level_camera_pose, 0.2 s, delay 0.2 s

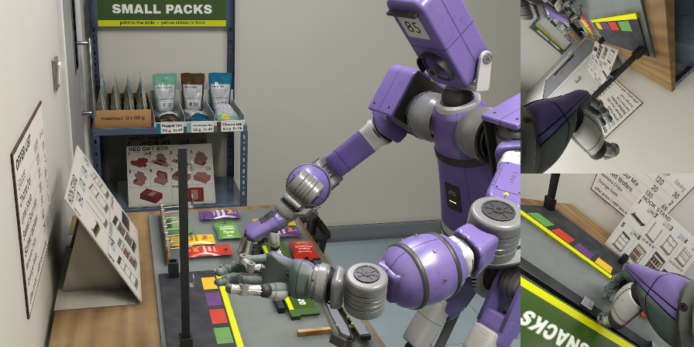R 11 718 1471, -4 100 1, -98 -4 -20, 26, tips 15 27 125, 23 67 126, 7 68 125, -10 40 67. L -43 505 967, -93 -11 -34, 35 -11 -93, 40, tips 15 -19 125, 24 -74 125, 7 -74 125, -10 -40 66. Base. Camera 757, 1 31 95, 100 -2 0
R503680618496600501402496480026t500500500i500500500m500500500r500500500 L489626492407489466535489407040t500500500i500500500m500500500r500500500 B500500500

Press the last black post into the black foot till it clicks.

R498679618495600501402496481027t501499500 Lt499500500
